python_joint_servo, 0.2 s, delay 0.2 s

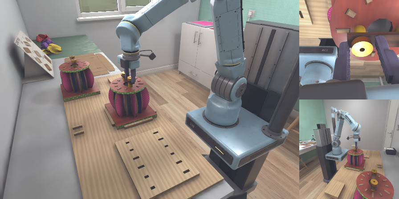R joints -8 16 -40 114 -5 64 -69, 432 -173 214, 0 0 -100, 24 -97 0, 35. Torso joints 447. Base. Camera 677 475 540, -38 -76 -53, -89 45 0
arm.servo_j([-0.146, 0.274, -0.698, 1.982, -0.089, 1.120, -1.201])
arm.gripper.move(0.035)
torso.move(0.447)
base.move(0.000, 0.000, 0.000)

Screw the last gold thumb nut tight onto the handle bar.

arm.servo_j([0.027, 0.235, -0.514, 2.000, -0.155, 1.102, -1.978])
